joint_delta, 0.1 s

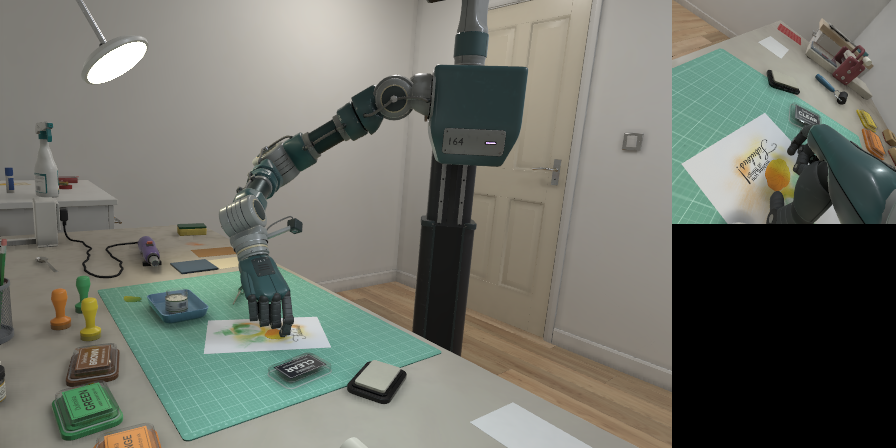R joints -9 59 -7 95 85 -50 -43, 421 -343 12, -5 5 -100, 77 63 -1, 34, tips 15 13 110, 15 81 111, 6 44 74, -10 40 66, -21 39 59. Torso joints 729. Camera 1180 -130 361, -97 -14 -18, -16 99 5

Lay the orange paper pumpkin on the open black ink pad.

R499499499500497502505499t500500500i500500500m500500499l500500500
